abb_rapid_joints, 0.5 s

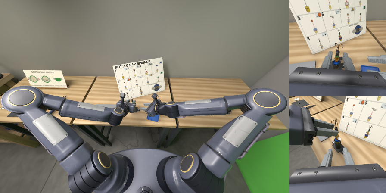R joints 34 46 62 132 49 -21 71, 419 18 134, 45 68 -57, 83 -55 0, 31. L joints 38 43 63 140 39 -59 107, 460 106 137, 82 -20 -53, -23 -97 0, 31. Torso joints 536. Base. Camera 50 2 685, 64 2 -77, 3 -100 0
T_ROB_R: MoveAbsJ [33.8,46.2,61.8,131.6,49.4,-21.5,71.2], vmax, fine, tool0;
T_ROB_R: g_MoveTo 30.6;
T_ROB_L: MoveAbsJ [38.0,43.3,63.3,140.3,38.8,-59.2,107.3], vmax, fine, tool0;
T_ROB_L: g_MoveTo 31.0;
Set_torso [535.6];
Set_base [0.0,0.0,0.0];

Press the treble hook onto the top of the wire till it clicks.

T_ROB_R: MoveAbsJ [33.8,46.3,61.8,131.6,49.3,-21.5,71.2], vmax, fine, tool0;
T_ROB_L: MoveAbsJ [47.7,30.9,76.2,151.3,47.9,-55.9,111.4], vmax, fine, tool0;
Set_base [-0.1,-0.1,0.0];
